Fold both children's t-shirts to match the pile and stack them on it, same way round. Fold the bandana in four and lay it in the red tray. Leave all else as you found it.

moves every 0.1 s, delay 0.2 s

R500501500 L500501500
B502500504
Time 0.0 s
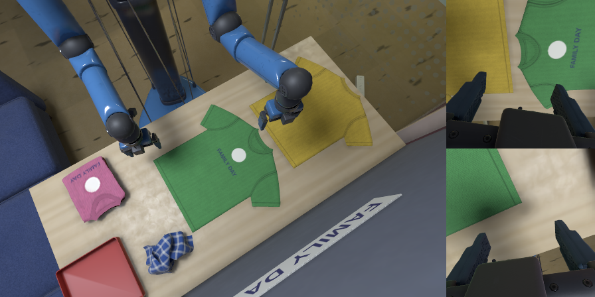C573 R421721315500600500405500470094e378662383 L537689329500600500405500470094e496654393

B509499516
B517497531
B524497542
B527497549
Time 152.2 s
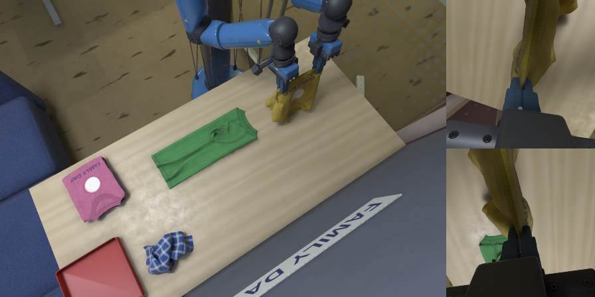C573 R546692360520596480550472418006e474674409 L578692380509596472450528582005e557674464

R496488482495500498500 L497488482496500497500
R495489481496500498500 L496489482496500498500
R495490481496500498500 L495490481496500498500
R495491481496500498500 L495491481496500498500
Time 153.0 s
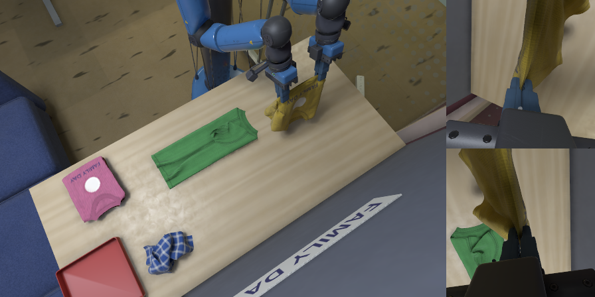C573 R543681345526591468548459422006e476673405 L574681364515591461453541578005e557673453

R496497486497500499500 L496497486497500498500
R497498489498501499500 L497497489
R498499494 L498498494498500499500
R499500498499500500500
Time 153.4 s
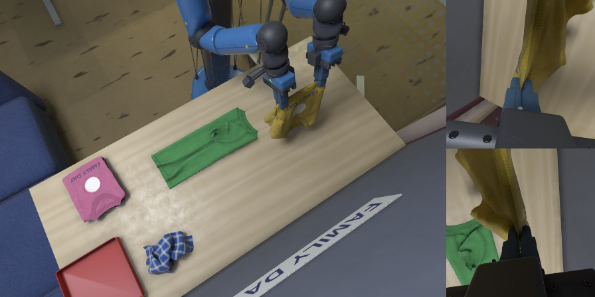C573 R541679338529589465547455424006e476673403 L572679357518589458454546576005e557672448

R500500500 L500501501500500500500
hold
hold
hold
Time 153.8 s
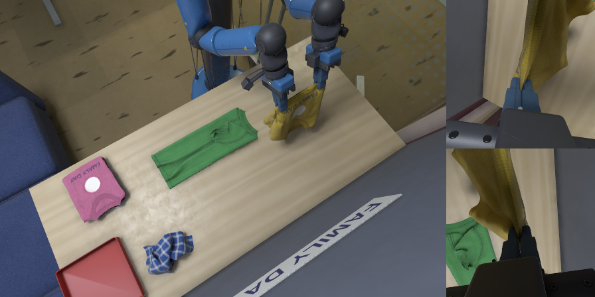C573 R540678336529588463546454424006e476673403 L572678356519588457454547575005e557671447

hold
hold
hold
hold
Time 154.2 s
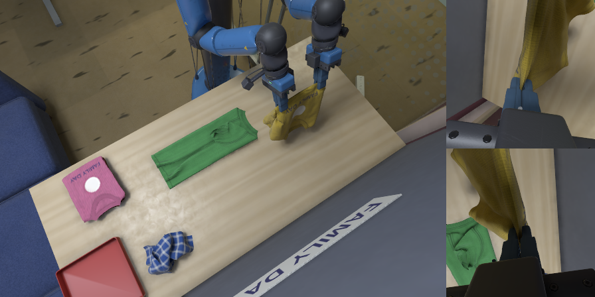C573 R540678336529588463546454424006e476673403 L572678356518588457454546576005e557671447

hold
hold
hold
hold
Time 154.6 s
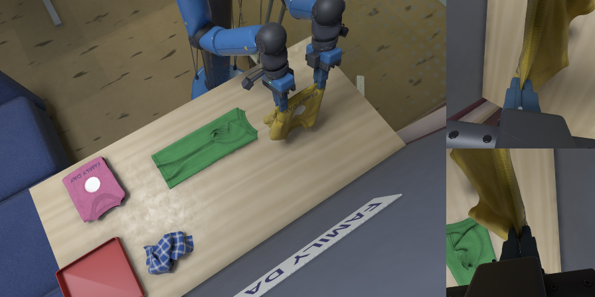C573 R540678336529588463546454424006e476673403 L572678356518588457454546576005e557671447

hold
hold
hold
hold
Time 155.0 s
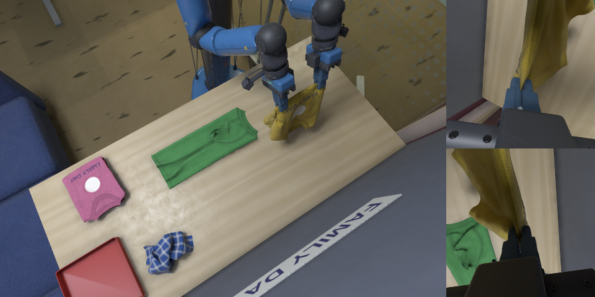C573 R540678336529588463546454424006e476673403 L572678356518588457454546576005e557671447

hold
hold
hold
hold
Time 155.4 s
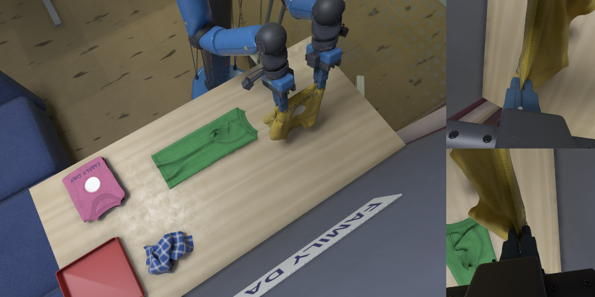C573 R540678336529588463546454424006e476673403 L572678356518588457454546576005e557671447

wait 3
B500499500
B500496500
B499492500
B499488500
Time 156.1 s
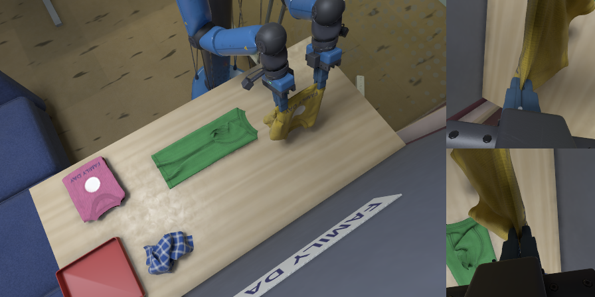C573 R540678336529588463546454424006e476673403 L572678356518588457454546576005e557671447

L498500499 B499484500
B499479500
B498475500
B498471500
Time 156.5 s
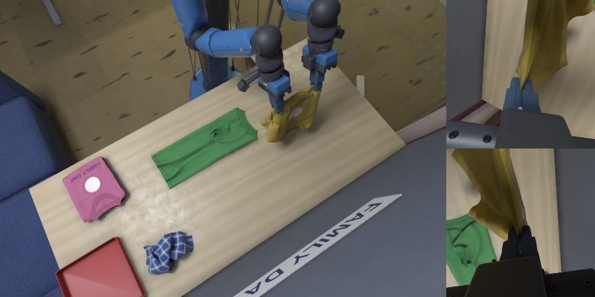C573 R536678334529588463546454424006e472673400 L568678354518588457454547576005e552671445

B498468500
B498464500
B497461500
B497458500
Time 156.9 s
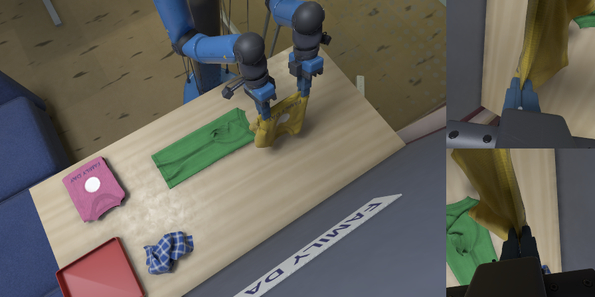C573 R525678328529588463546454424006e460673395 L557678348518588457454546576005e541671439

B497455500
B497451499
B496449499
B496447500
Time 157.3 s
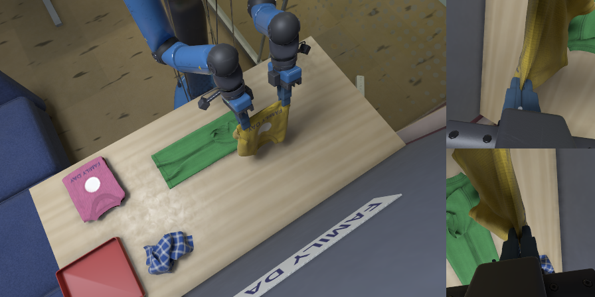C573 R508678320529588463546454424006e444673386 L540678339518588457454546576005e525671430

B496445500
B496443500
B496443500
B497442500
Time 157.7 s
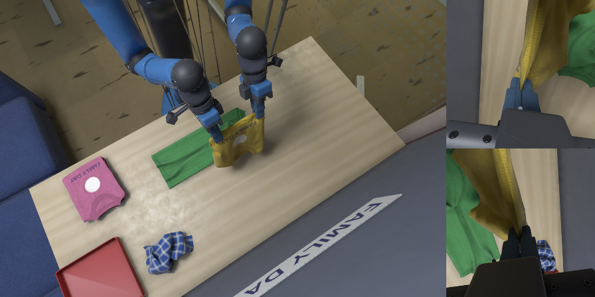C573 R487678309529588463546454424006e423673376 L519678328518588457454546576005e504671420

B497441500
B496440500
B495440500
B496441500
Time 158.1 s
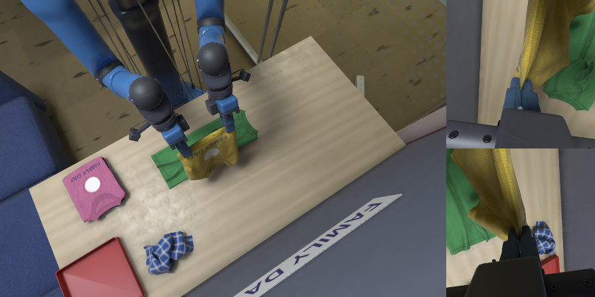C573 R467678299529588463546454424006e400673364 L498678318518588457454547576005e481671408

B496442500
B496443500
B496444500
B497445500
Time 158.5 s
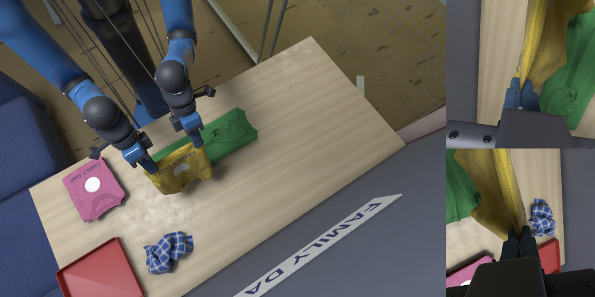C573 R440678285529588463546454424006e376673352 L472678305519588457454547576005e457671396

B497447499
B496449499
B496452500
B497455500
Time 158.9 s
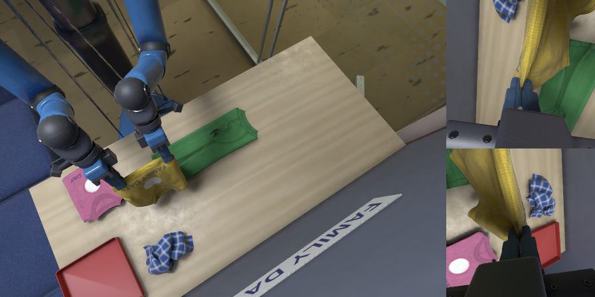C573 R418678274529588463546454424006e354673341 L450678293518588457454546576005e435671385

B497458500
B497461500
B498464500
B498468500
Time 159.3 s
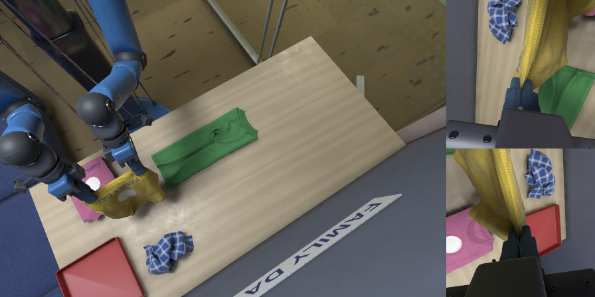C573 R399678265529588463546454424006e336673332 L431678284518588457454547576005e417671376

B498472500
B498476500
B499480500
B499484500
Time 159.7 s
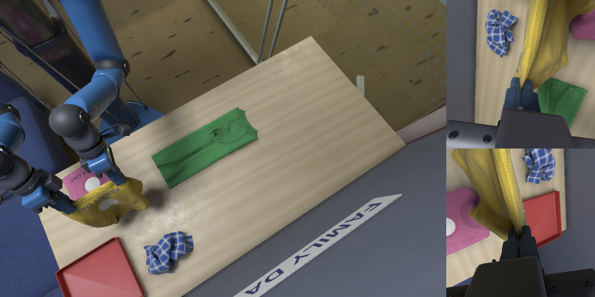C573 R387678258529588463546454424006e323673325 L418678278518588457454546576005e404671369

B499488500
B500492500
hold
hold
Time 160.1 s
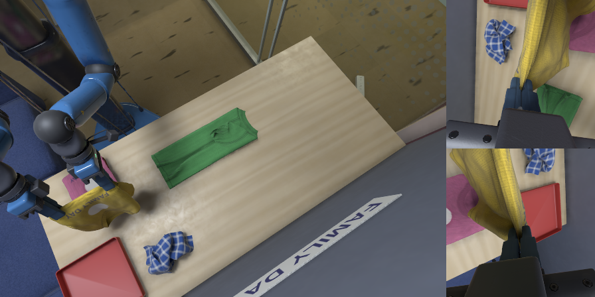C573 R380678255529588463546454424006e316673322 L412678274518588457454546576005e397671366

hold
hold
hold
hold
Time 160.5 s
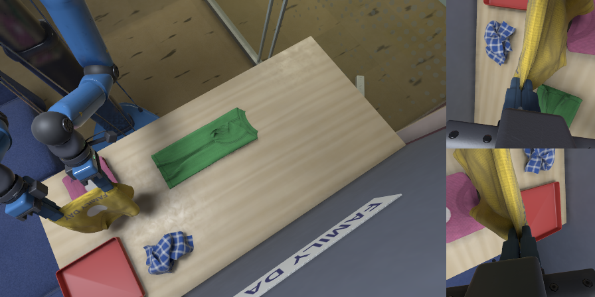C573 R379678254529588463546454424006e316673321 L411678274518588457454546576005e397671365

hold
hold
hold
hold
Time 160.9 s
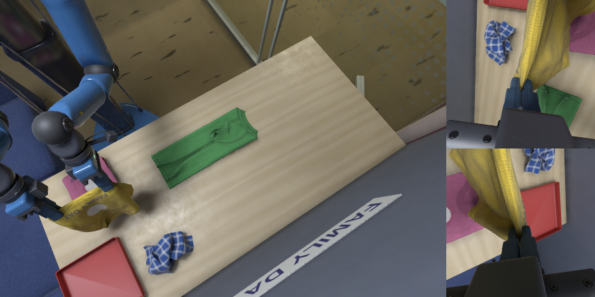C573 R379678255529588463546454424006e316673321 L411678274518588457454547576005e397671365

hold
hold
hold
hold
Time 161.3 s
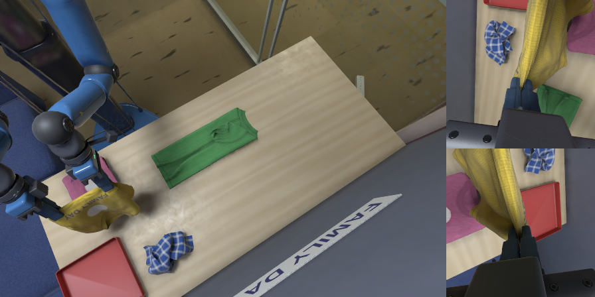C573 R380678255529588463546454424006e316673321 L411678274518588457454546576005e397671365

hold
hold
R501502492 L501502493
R503503483499499500500 L501503485499499500500
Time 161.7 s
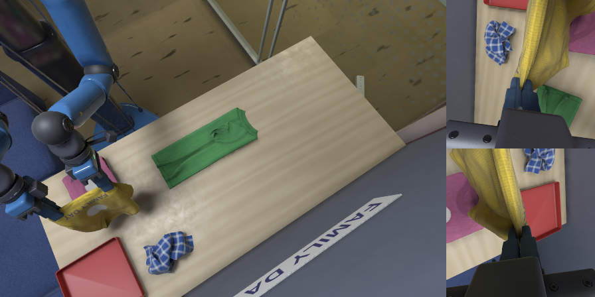C573 R380678255529588463546454424006e316673321 L411678274518588457454546576005e397671365

R503504478499498500500 L501504481499498500500
R503505477499498500500 L501505480499498500500
R503506476498498500500 L500505480498498500500
R503505477498497500500 L500505482498498500500
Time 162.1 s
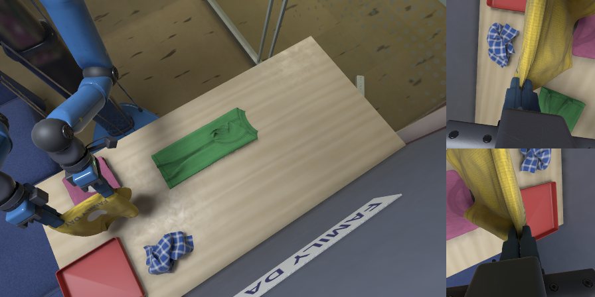C573 R381679249529588463547453425006e317672318 L412679269519588457453547575005e397670361

R502505479498497500500 L500505483498498501500
R501505481498498500500 L499505484498498501500
R500506484498498500500 L499506486498497500500
R500506488498497500500 L499506489498497500500
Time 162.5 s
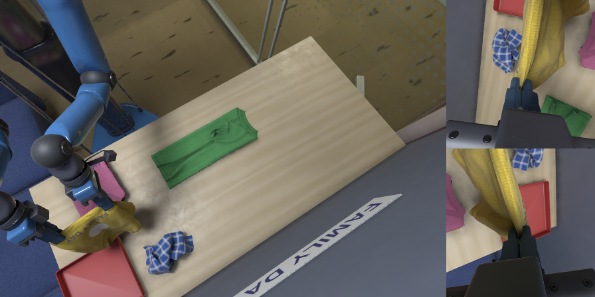C573 R382681238531587462550451428006e320671313 L412681260520587455450548572005e397668356

R499507493 L498507494
R498507498499499500500 L497507499499499500500
R497507502 L496507503
R495507505 L495507505
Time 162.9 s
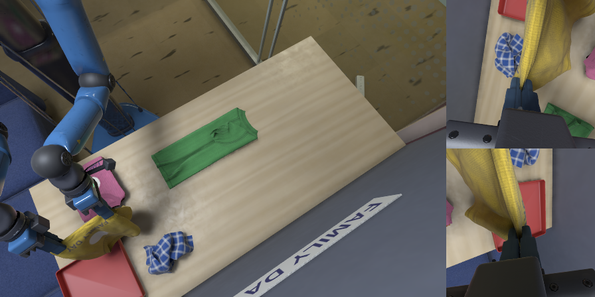C573 R382684233532587462552450431006e320670312 L411684255521587454448549570005e396668354

R494507507 L495507507
R493508509 L494508509
R492509510 L492509511
R492509511 L491509511
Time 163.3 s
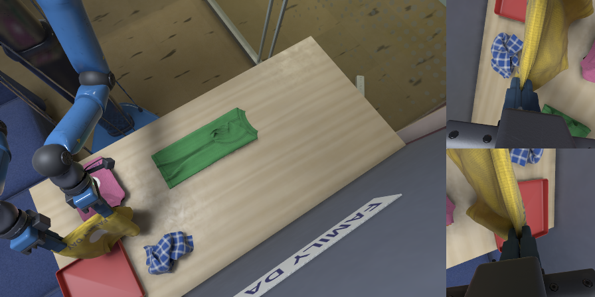C573 R380687234532586461553450431006e317671314 L409687257521586454447549569005e396669357

R491509512 L491509511
R491510513 L491509512
R490510513 L491509514
R490510514 L490510515
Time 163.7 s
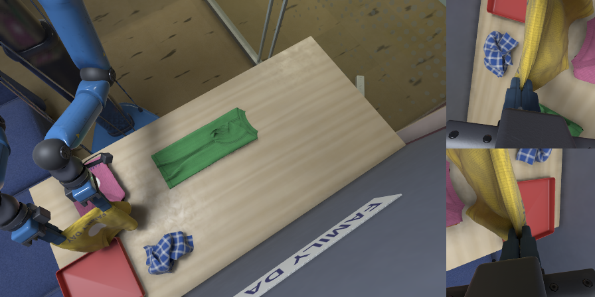C573 R376691239532586461553450431006e313673320 L406691261521586454447550569005e395671362

R489510515 L489511515
R488510516 L488510515
R488511515 L489511516
R489512515 L489512515
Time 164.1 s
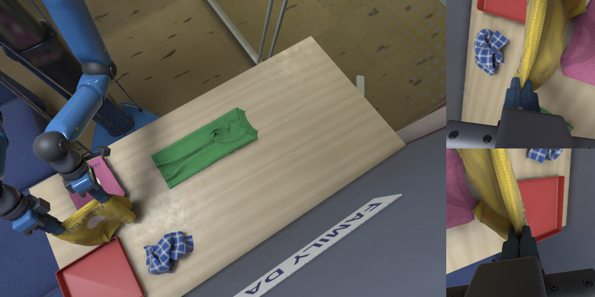C573 R372695245532586461553450431006e308674327 L401695268521586454447550569005e394672369

R490513514 L490512514
R490513514 L490513514499500500500
R490513513499500500500 L490514514
R490514513 L490514513
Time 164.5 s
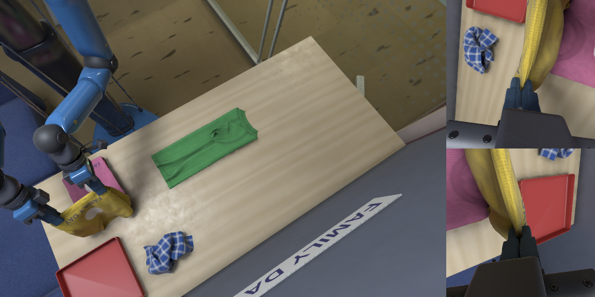C573 R367700252532586461553450432006e302675335 L396699274521586454447550569005e394674377

R490514513499500499500 L491514513
R491514513 L491514513
R491514513 L491514513499500499500
R491515512 L491515513
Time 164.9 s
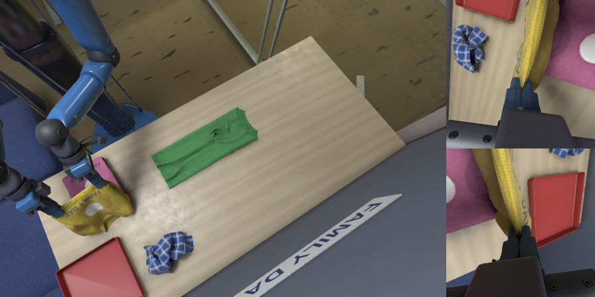C573 R363705258532586460552449432006e296674342 L392705280521586453447550569005e394674384

R491515512 L491515512
R491514512499500500500 L491515512499500500500
R491514512 L491514512
R491514512 L492513512
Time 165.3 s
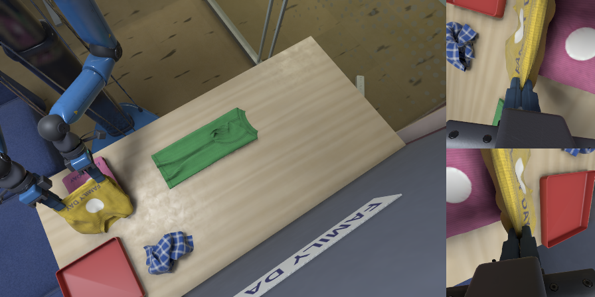C573 R359712263533586460552448432006e291673349 L388712286522585453448551568005e395675390

R492514512500500499500 L492513511
R492513511499500499500 L492514511
R492513510 L492513511499500499500
R492513511 L492512511
